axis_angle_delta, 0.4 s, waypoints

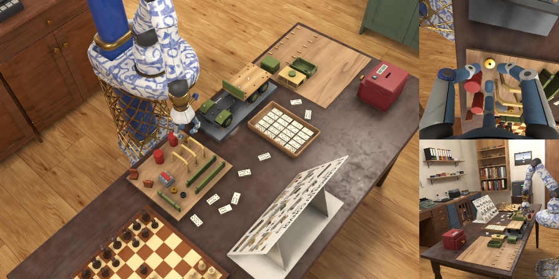R 354 -138 77, -1 0 -100, 93 -37 -1, 35, tips 0 -26 147, 21 12 146, -21 13 147. Base. Camera 1156 -804 1398, -42 42 -80, 76 65 -6

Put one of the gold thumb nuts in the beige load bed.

position: 0.1 -0.1 -4.3; rotation: -0.06 -0.70 0.71 0.7; gripper: 3.6; thumb: 0.0 0.1 0.0; index: 0.1 0.1 0.0; middle: -0.1 0.1 0.0
base: 0.0 0.0 0.0
